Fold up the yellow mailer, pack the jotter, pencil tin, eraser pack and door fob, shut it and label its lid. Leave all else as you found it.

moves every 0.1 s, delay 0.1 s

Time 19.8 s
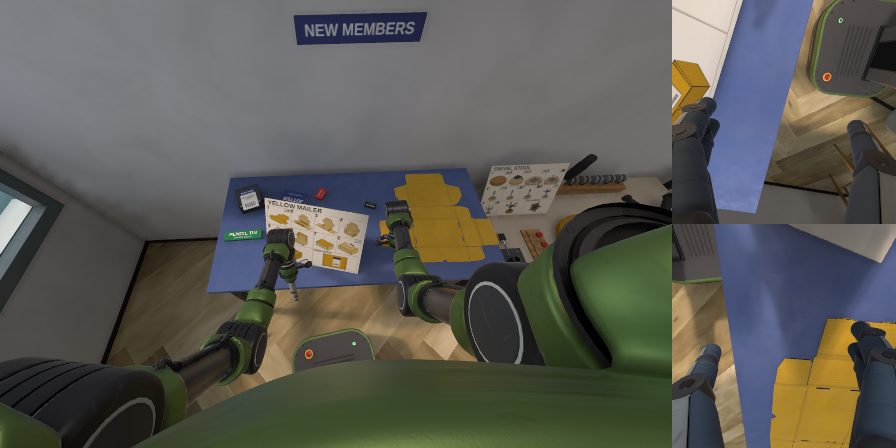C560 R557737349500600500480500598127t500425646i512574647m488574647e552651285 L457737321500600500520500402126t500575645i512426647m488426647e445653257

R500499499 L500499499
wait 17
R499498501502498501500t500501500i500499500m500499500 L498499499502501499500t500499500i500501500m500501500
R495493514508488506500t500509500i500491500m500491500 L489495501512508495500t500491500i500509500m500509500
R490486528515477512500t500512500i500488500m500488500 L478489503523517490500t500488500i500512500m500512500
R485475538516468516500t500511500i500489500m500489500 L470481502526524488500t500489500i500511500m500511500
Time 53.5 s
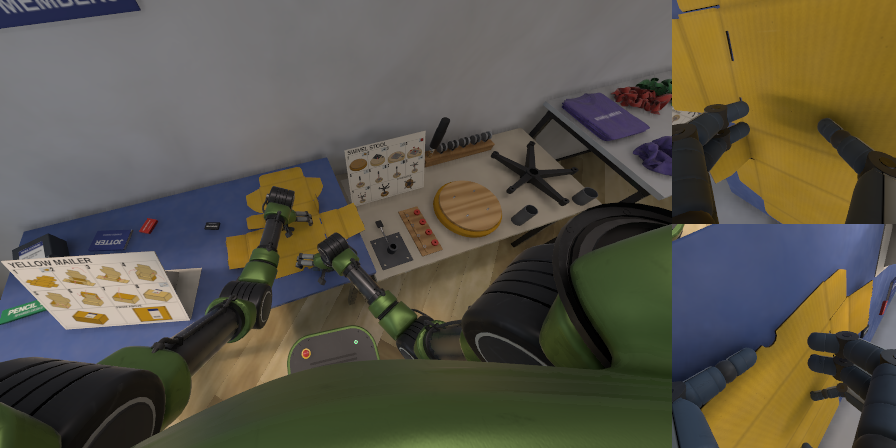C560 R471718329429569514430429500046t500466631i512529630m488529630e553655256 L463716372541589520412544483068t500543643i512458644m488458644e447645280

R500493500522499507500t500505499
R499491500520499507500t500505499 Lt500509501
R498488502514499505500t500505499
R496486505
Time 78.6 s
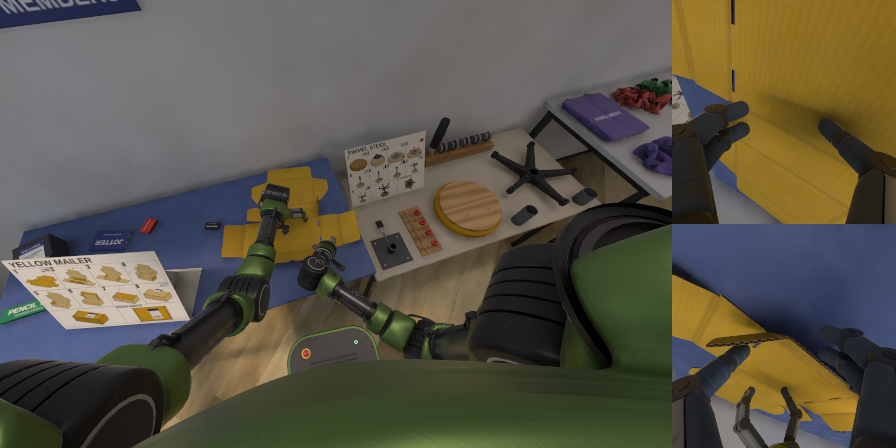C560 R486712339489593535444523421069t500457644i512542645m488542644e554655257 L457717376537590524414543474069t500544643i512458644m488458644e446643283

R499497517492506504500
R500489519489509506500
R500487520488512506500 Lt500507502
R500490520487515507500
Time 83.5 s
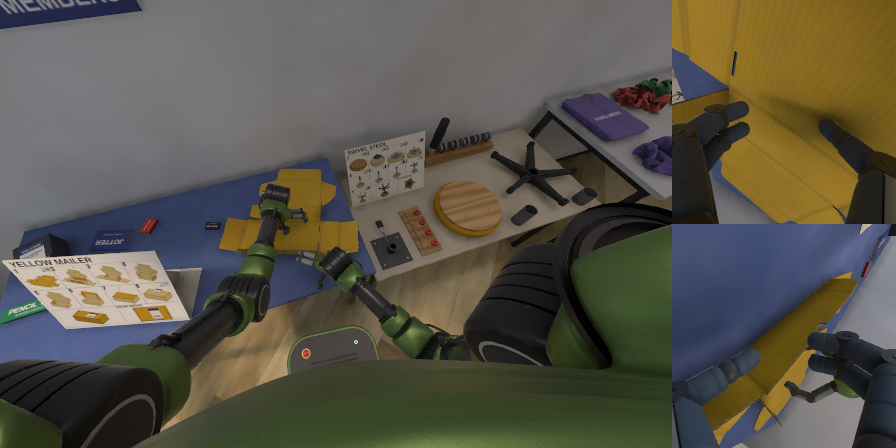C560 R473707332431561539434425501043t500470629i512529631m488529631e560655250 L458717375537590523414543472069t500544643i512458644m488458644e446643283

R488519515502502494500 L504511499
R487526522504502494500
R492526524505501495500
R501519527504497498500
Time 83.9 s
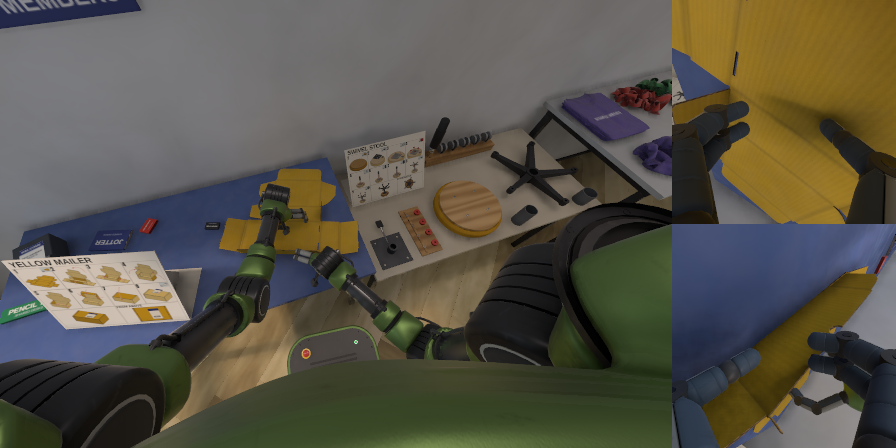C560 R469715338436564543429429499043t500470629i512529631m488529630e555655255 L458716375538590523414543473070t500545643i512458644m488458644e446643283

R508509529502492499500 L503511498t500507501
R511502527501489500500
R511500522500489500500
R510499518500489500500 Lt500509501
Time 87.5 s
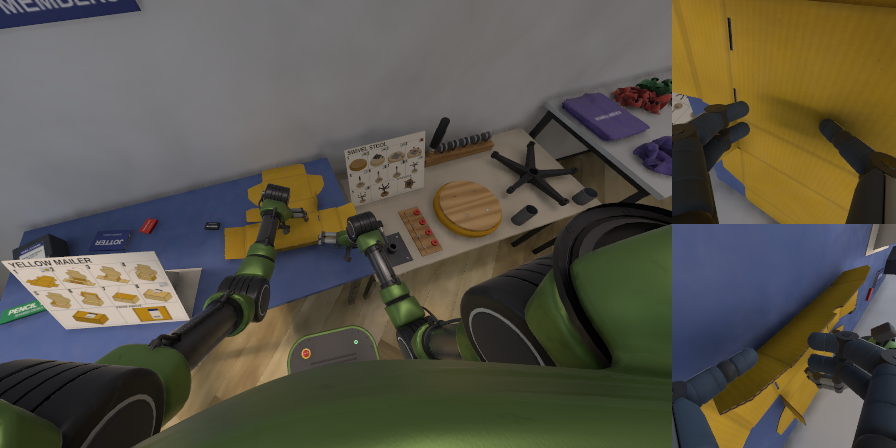C560 R492709347427568508432427494044t500468630i512529631m488529631e550656261 L458716376539589524414544474070t500544643i512458644m488458644e446643283

R506503502498497499500 Lt500517500
Rt500501500
hold
hold
hold
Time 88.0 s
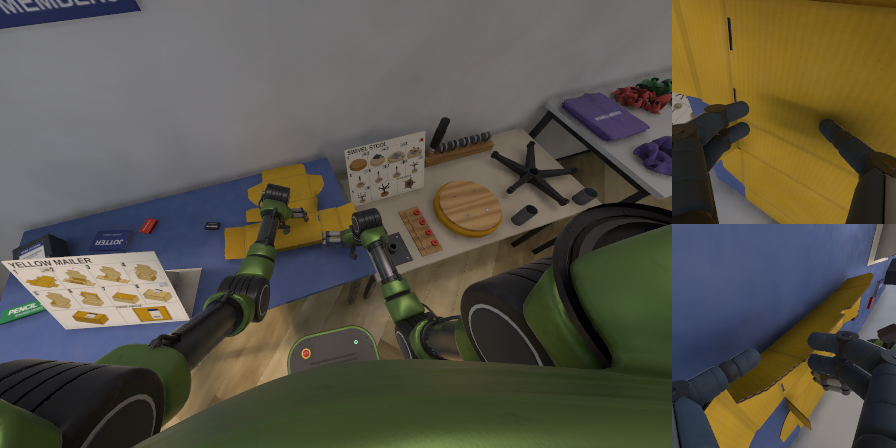C560 R494710347427568505431428493043t500470630i512529631m488529631e550655262 L458716376538589524414544474069t500544643i512458644m488458644e446643283

hold
R498500499
Lt500516500
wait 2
R502500510500501500500
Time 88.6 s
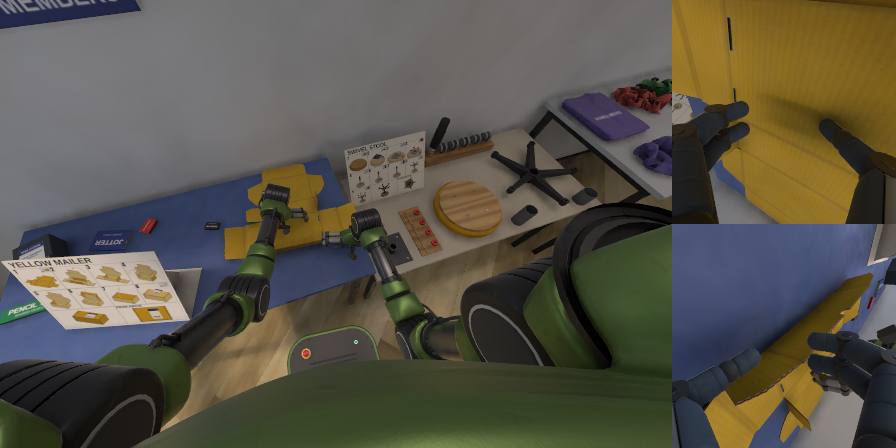C560 R494710347427569505431428493043t500470630i512529631m488529631e550655262 L458716376538589524414544474069t500544643i512458644m488458644e446643283

R503499520500502500500 Lt500516501
R502497528
R499496529500499499500
R494495527500496499500
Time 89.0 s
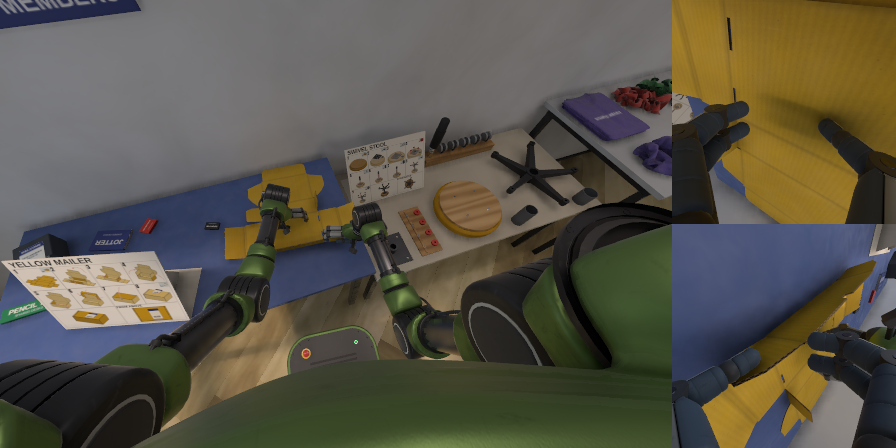C560 R495709354427568506431428494043t500470630i512529631m488529631e548655266 L458716376538589524414544474069t500544643i512458644m488458644e446643283

R488494525500493499500
R482494521501491499500 Lt500516500
R478494517501489499500
R475495511501489499500
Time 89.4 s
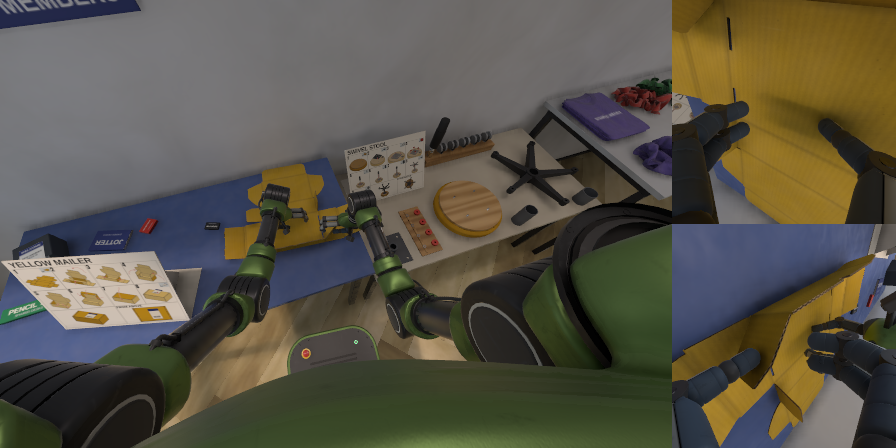C560 R489707363428569499431428487043t500470630i512529631m488529631e544653279 L458716376538589524414544473069t500543643i512458644m488458644e446643283

R473495505500489499500
R473496496500489499500
R474497490500488499500
R478499483500488499500t500501499
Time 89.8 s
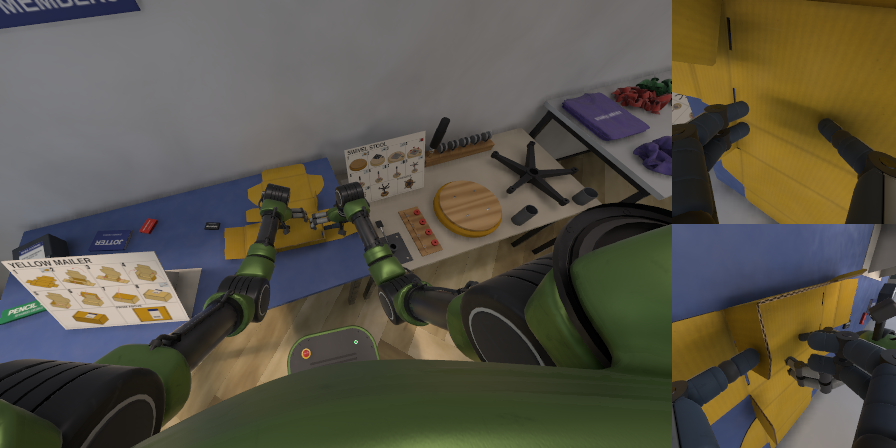C560 R480705362430570489433429477043t500469630i512529631m488529631e540651285 L458716375538589523414544473069t500543643i512458644m488458644e446643283

R481501480500488499500
R485504477500488499500
R487506475500489499500
R491508474500490499500
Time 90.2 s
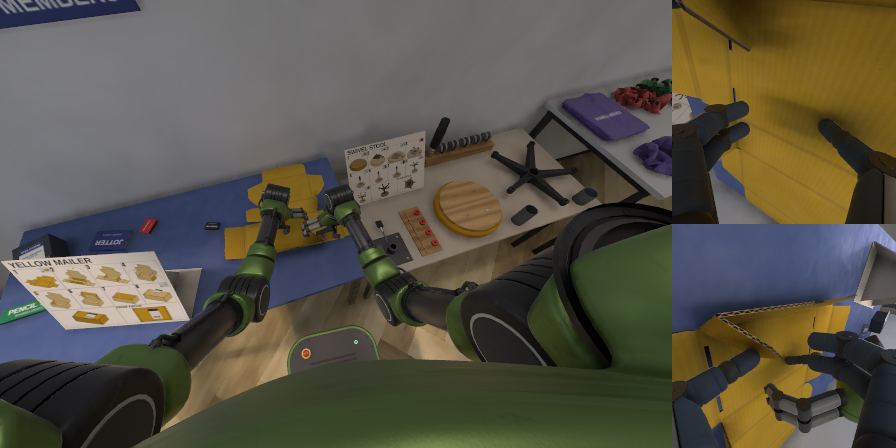C560 R475706356433571480436430468043t500470629i512529631m488529631e539651284 L458716375538589523414544473069t500543643i512458644m488458644e446643283

R494509475500491499500
R497507482500494500500
R499504491500497500500
R500501498500499500500
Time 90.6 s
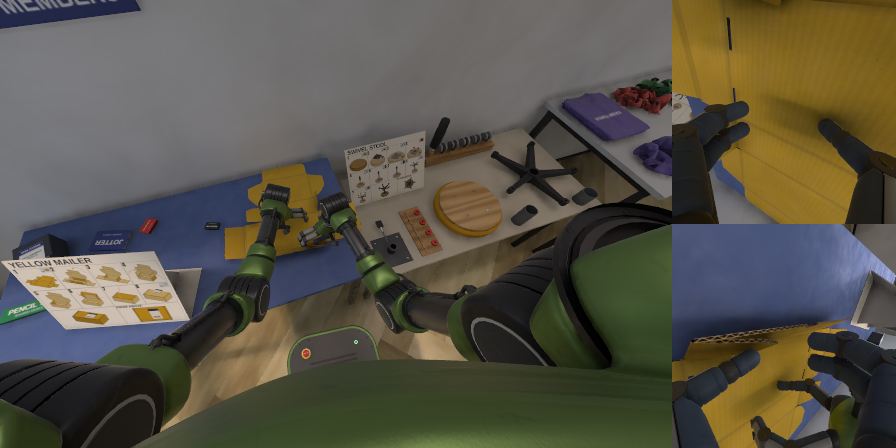C560 R473709347436572473439431461043t500470629i512529631m488529631e539652280 L458716376538589524414544473069t500543643i512458644m488458644e446643283

R500499502500501500500
R503494511500506500500t500501501
R508489521500511501500
R515487526500515501500t500500501
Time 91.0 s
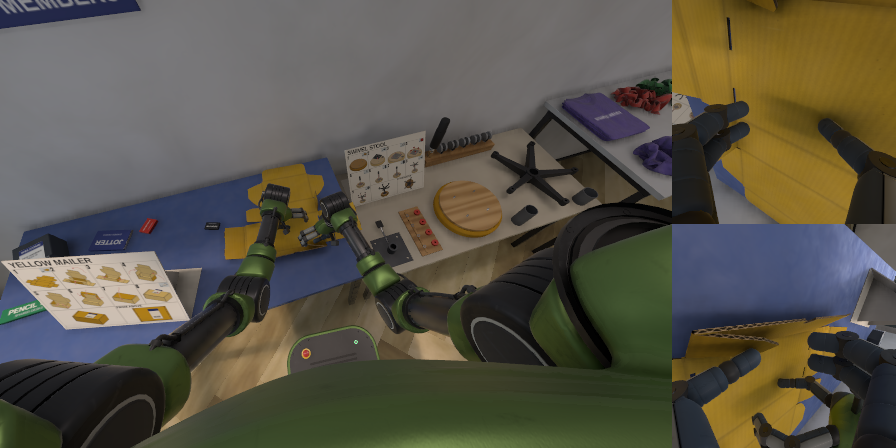C560 R474707350435572476437431464042t500471629i512529631m488529631e539652280 L458716376538589523414544473069t500543643i512458644m488458644e446643283

R519488523500515502500
R515488506500512505500t500499500
R507486488501507507500
R502483478502504508500
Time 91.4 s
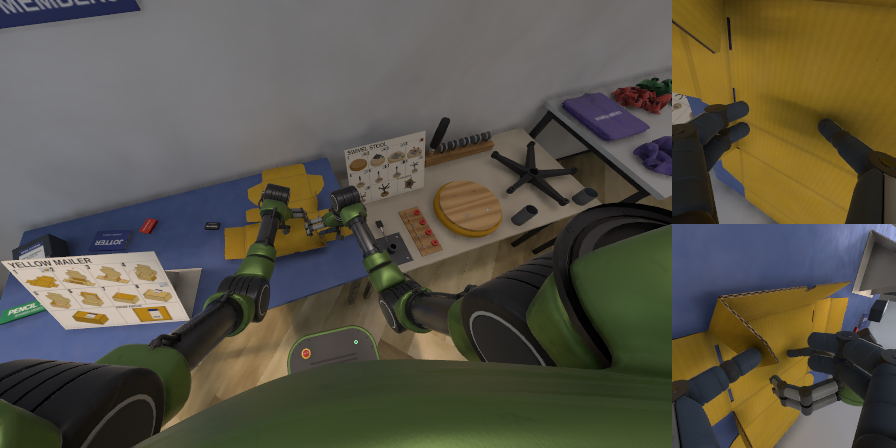C560 R479702354428568488436428475042t500470630i512529631m488529631e543653278 L458716375538589523414544473069t500543643i512458644m488458644e446643282

R500482480502502507500
R499491491
R498502502 Lt500517499
R497507512
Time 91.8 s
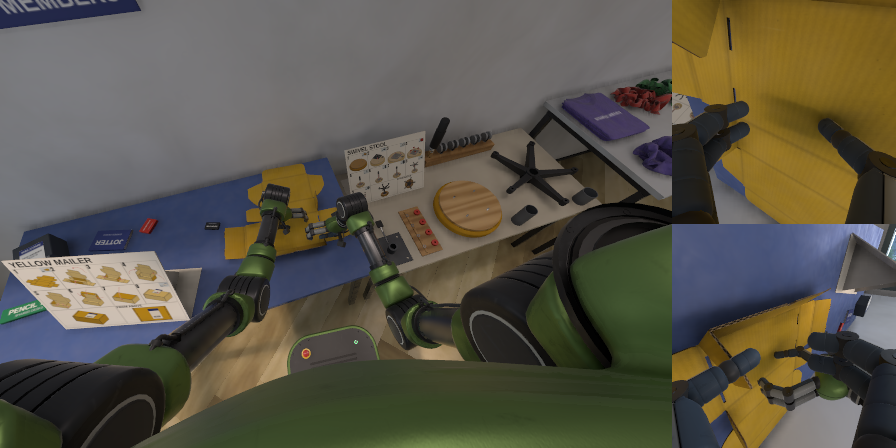C560 R479698350424564491440424474043t500470630i512529631m488529631e545654272 L458716376538589524414544474069t500543643i512458644m488458644e446643283

R496506517
R495503519
R495503519 Lt500516500
R494504518
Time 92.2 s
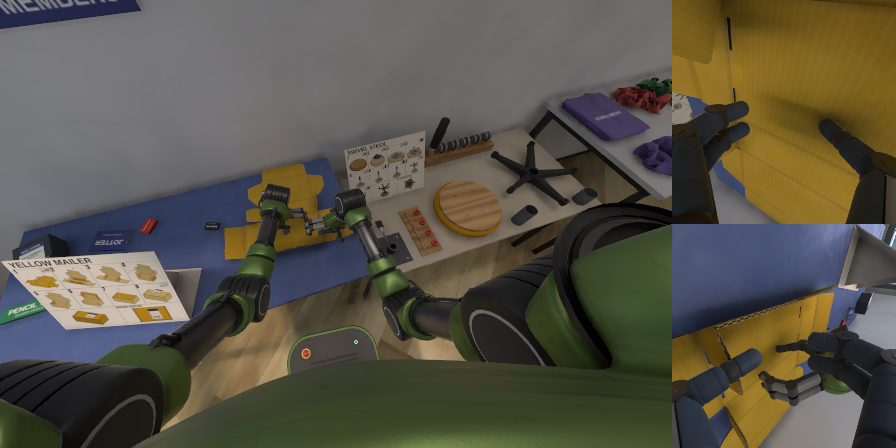C560 R478699356424564490440424474041t500471629i512529631m488529631e543653278 L458717376539589524414544474069t500544643i512458644m488458644e446643283

R494505518t500498501 Lt500516501
R495506518t500497501
R495507518
R496506515
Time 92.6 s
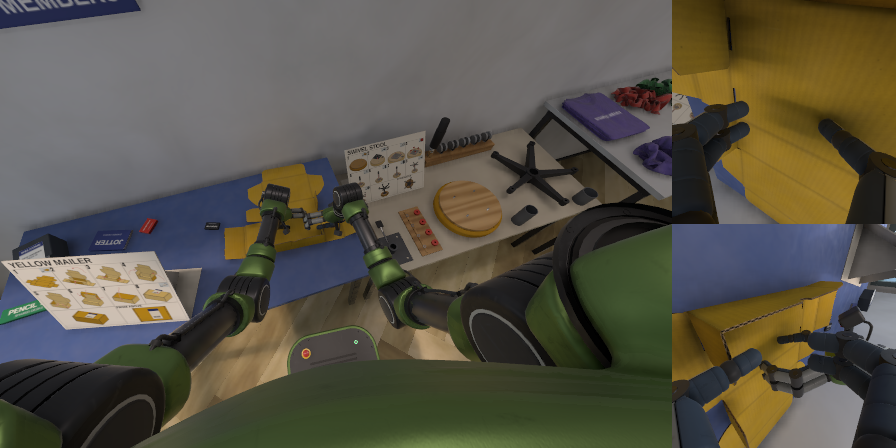C560 R476701363424564490440424474042t500471629i512529631m488529631e540651284 L458717376538589524414544474069t500543643i512458644m488458644e446643283

R497501511 L501512495
R498491506t500497501 L501507494
R498479501501499499500t500493502i500504501m500504501 L501500494
R497472494508494488500t500484513i500512512m500512512 L501494494
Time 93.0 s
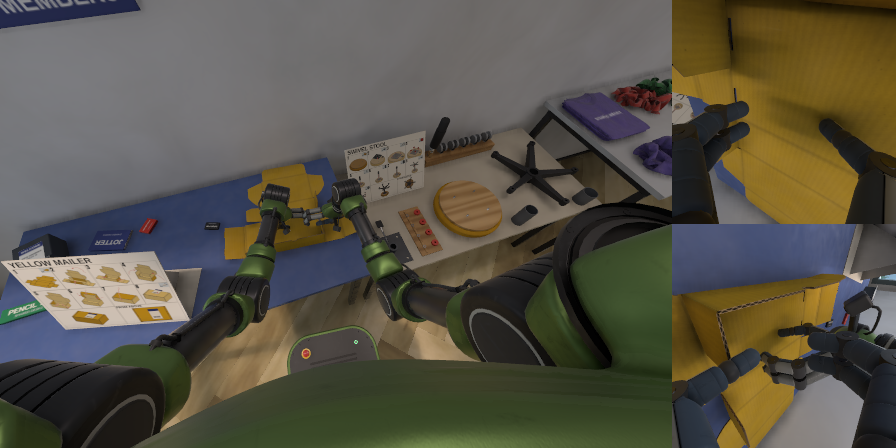C560 R476700365424564490440424475043t500469630i512529631m488529631e540650286 L458716375539589523414544474070t500545644i512458644m488458644e446643282

R494476488515488476500t500487513i500509511m500509511 L496489495t500502496i500504494m500504494
R484496489519482472500t500493510i500505508 L474487500502501495500t500485486i500512486m500512486
R473519495519481475500i500504504m500504504 L450487505504503494500t500483490i500511487m500511487
R462538506513486483500i500503503 L432490508505504493500t500484489i500503493m500503493
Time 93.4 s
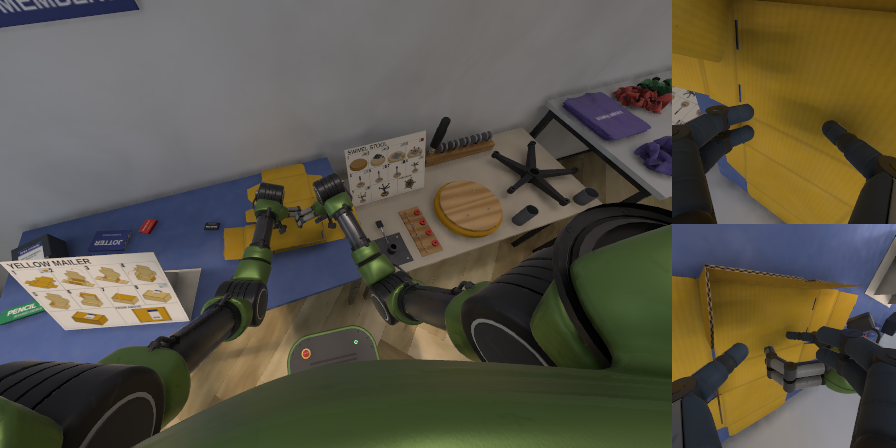C560 R471696362448585494428452449068t500456643i512540642m488540643e534650284 L451712375543587524416549475053t500539635i512469633m488469633e442645280

R454544517507494491500t500501500 L427492510506505494500t500493495i500502498m500502498
R452543526501502497500 L427493511506506495500t500495497
R455537530498508501500 L428494511507507495500t500499501i500503499m500503499
R470527521498508502500 L429501511508508494500t500492496i500508497m500508497
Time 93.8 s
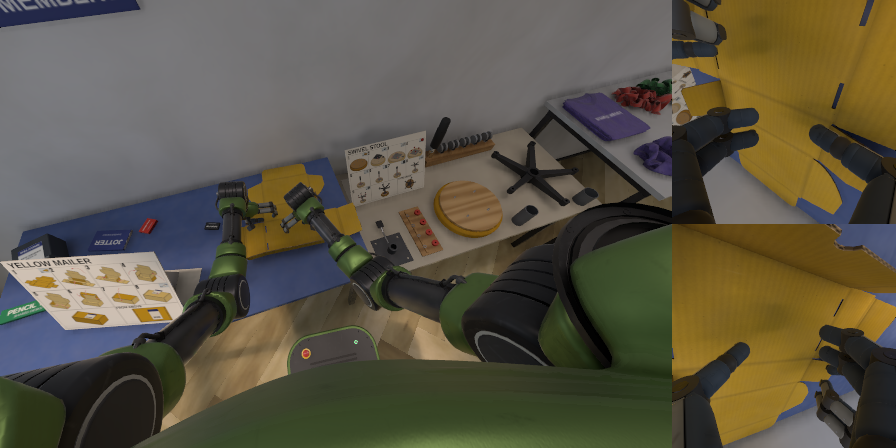C560 R455712370455589496426460446069t500457643i512542644m488543644e521642296 L425709378552581526419557486044t500531630i512470631m488470631e432642283

R486519510 L434508511510507492500t500499500i500501500m500501500
R498516501 L452514510511505492500
R501514500 L472516507511502493500t500503501
R502512498 L489512504507500496500
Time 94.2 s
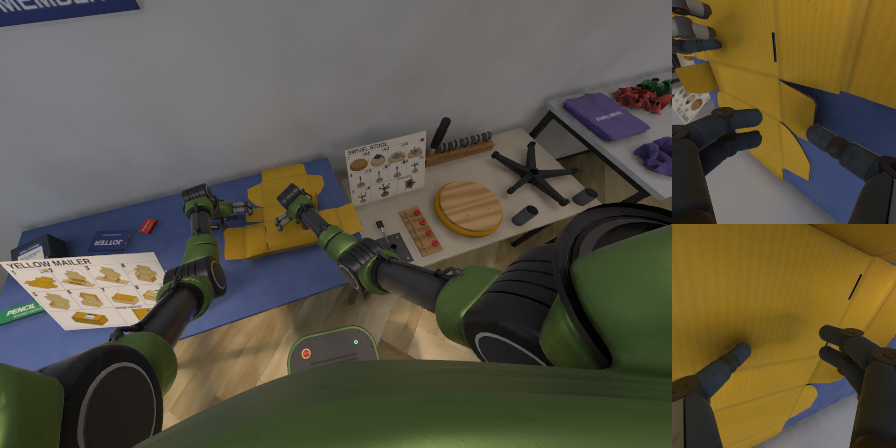C560 R452717374454589498424460449067t500459642i512542644m488543644e517637301 L407713383562572532425566499041t500530630i512472631m488472631e419634290

Rt500497501 Li500499500m500499500
Rt500495502
Rt500493502
Rt500492502 L501500500500500500500
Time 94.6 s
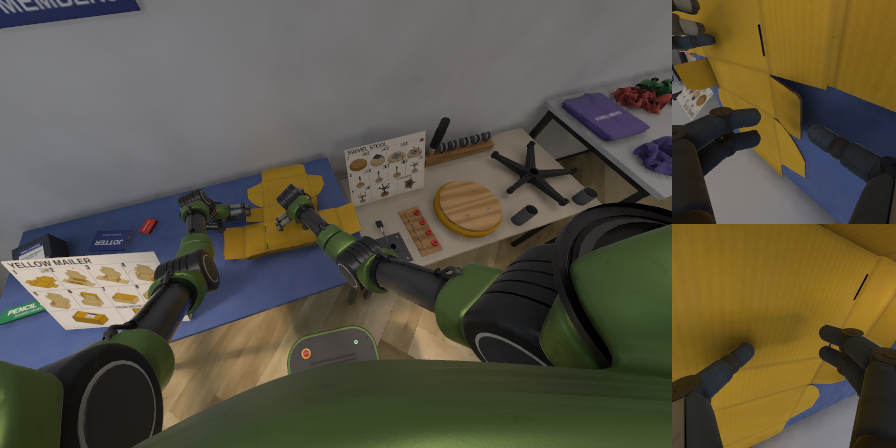C560 R451718374455589499424461448064t500462642i512542644m488543644e516637302 L405715384563570534426567500042t500530629i512471631m488471631e417633292

Rt500491502 L501500500
Rt500490502
Rt500489502
Rt500488502
R501510495t500487502 L501500498 B502500500
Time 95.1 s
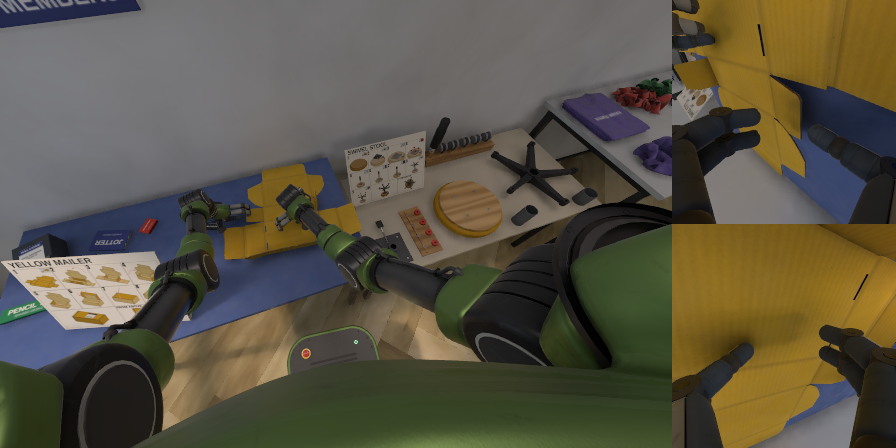C560 R451717374455590499423462449065t500461642i512542644m488543644e516637302 L405715384563570534426567501042t500530629i512471631m488471631e417632292

R502510492t500487502 L501500494 B505500500
R503511488t500487502 L502500491 B508500500
R503511486t500486502 L503501489 B511500500
R504511484 L503501487 B513500500
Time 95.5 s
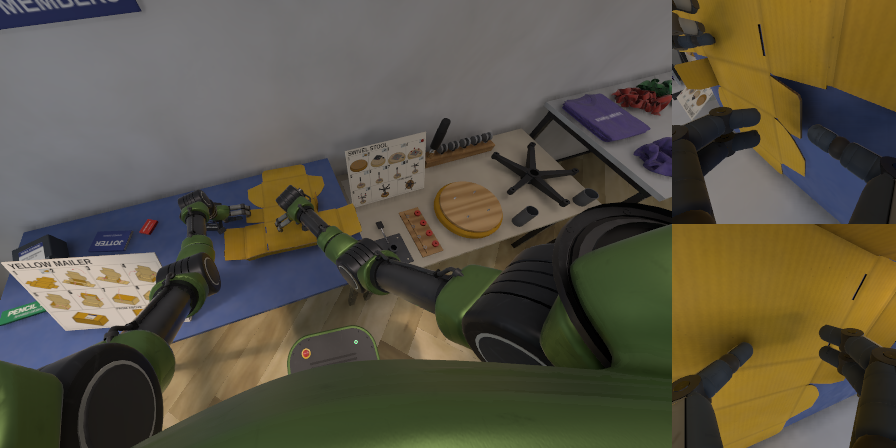C560 R452717373456590500423462449066t500460643i512542644m488543644e517639301 L406715382563570534426567501042t500530629i512471631m488471631e418636290

R504511483t500485501 L503501486 B514500500
R503511484t500484501 L503500486 B513500500
R503511485t500482501 L503500487 B511500500
R502511488 L503500489 B508500500
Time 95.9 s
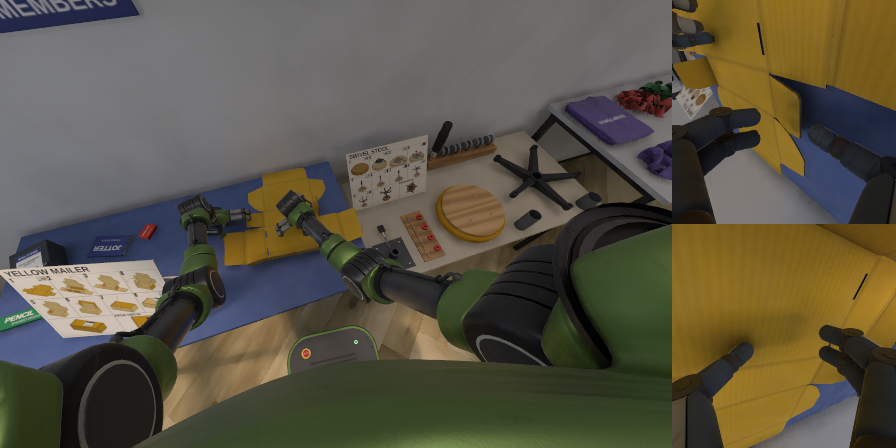C560 R453717367456590499423462449066t500460643i512542644m488543644e520642295 L407715377563570534426567500042t500530629i512471631m488471631e421640283

R502511491t500481500 L502500493 B505500500
R502511494t500481500
Rt500481500
Rt500481500 L501500499
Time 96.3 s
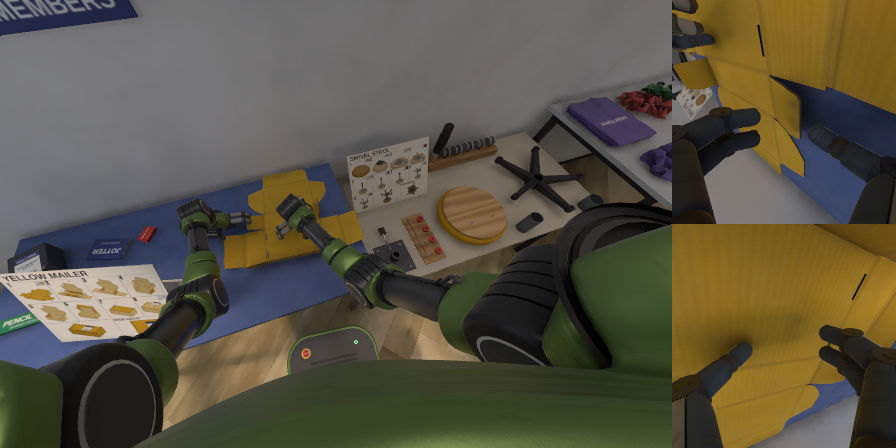C560 R453717365456590500423462449067t500459643i512542644m488543644e521643293 L407715374563570534426567501042t500530629i512471631m488471631e422642280

Rt500481500
hold
Rt500481500
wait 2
R503505499499500501500t500480500 L503508503
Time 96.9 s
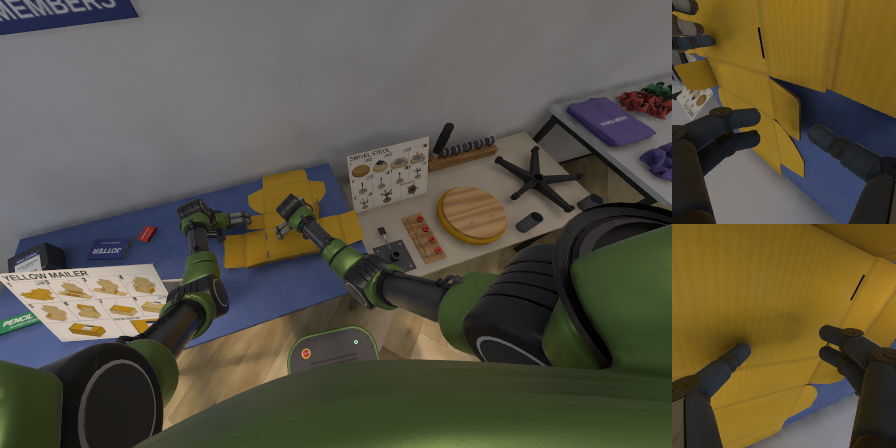C560 R453717365455589500423462448068t500458643i512542644m488543644e521643293 L407715374563570534426567501042t500530629i512471631m488471631e422642281

R505509499498500502500 L507515505500501500500
R506511499 L515514507
L523505507
Rt500483499 L527494507
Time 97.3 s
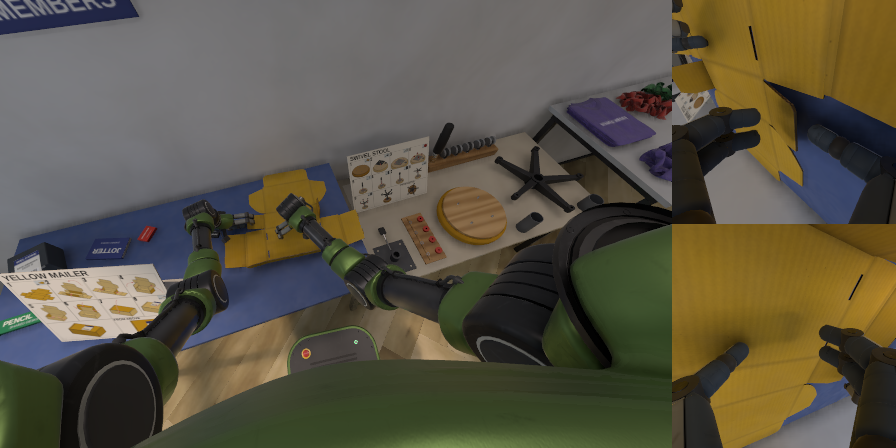C560 R453717365455589500423462448070t500455644i512542644m488543644e521644293 L412719376564569534426567501042t500530629i512471631m488471631e423641283

R505512498497500502500 L526486506
Rt500483499 L523481506
L522480505
Rt500483499 L524483506
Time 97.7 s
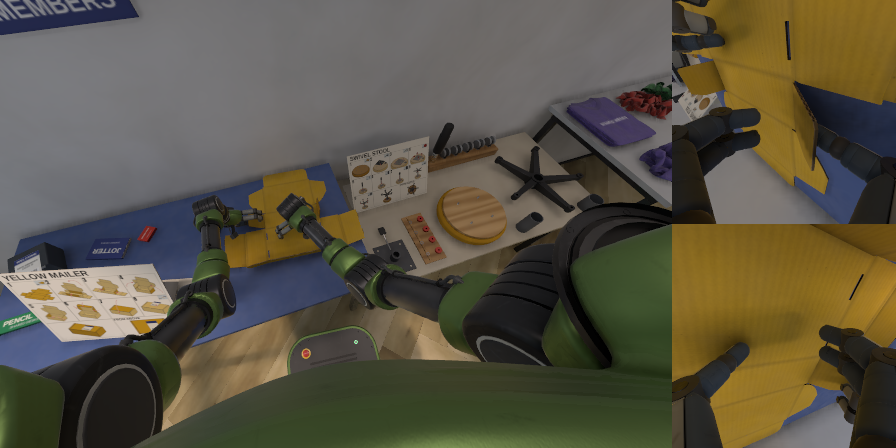C560 R453717365455589500423462448070t500456644i512542644m488543644e521644293 L420714378563570534426567501043t500531629i512471631m488471631e427643281

L526486507
L529493507
L530499507t500499500
L529507506
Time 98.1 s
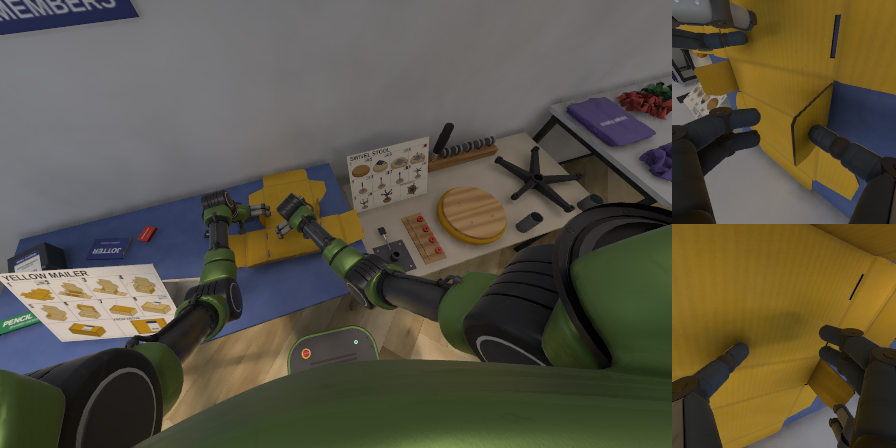C560 R453717365455589500423462448070t500456643i512542644m488543644e521644293 L430710381563570534426567501043t500531629i512471631m488471631e431644280

Rt500484500 L526513506
L522519505
L518522504
L511517502
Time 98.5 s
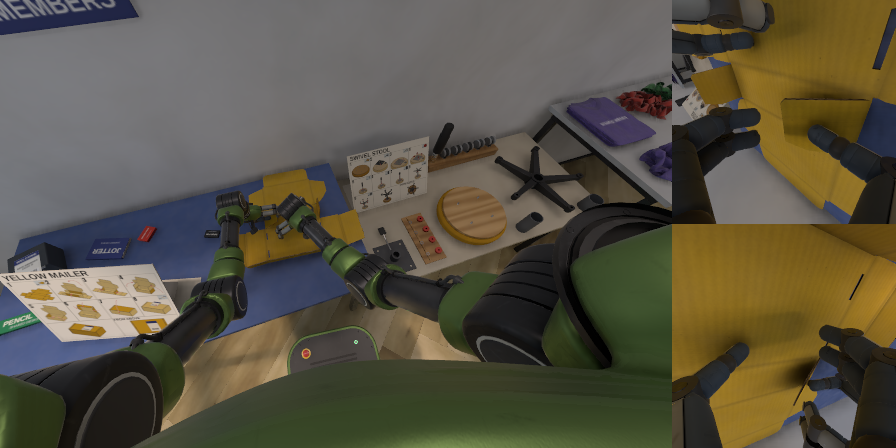C560 R453717365455589500423462448070t500456643i512542644m488543644e521644293 L437715382563570534426567501042t500530629i512471631m488471631e433643281

hold
Rt500484500 L502502501
Lt500500501
hold
L500498500t500501501
Rt500485500 L494487499
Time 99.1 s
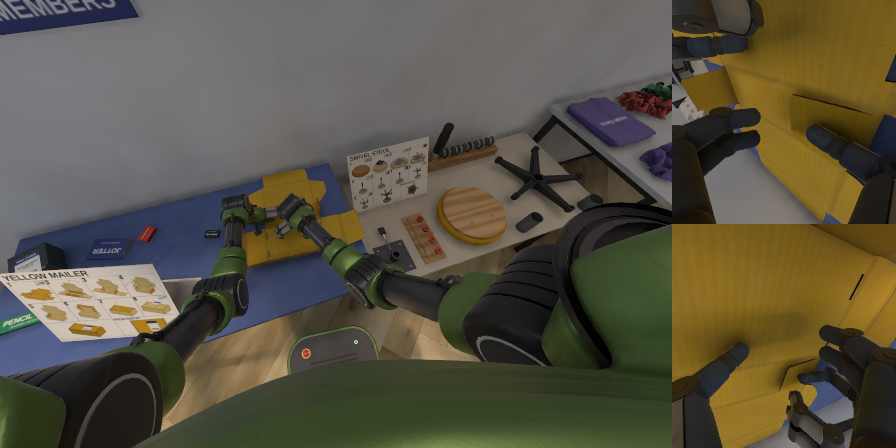C560 R453717365455589500423462448070t500456643i512542644m488543644e521644293 L439718383563570534426567501041t500529629i512471631m488471631e434643283

L485474497
L477467495t500502501
L472467493t500501500
L472467493
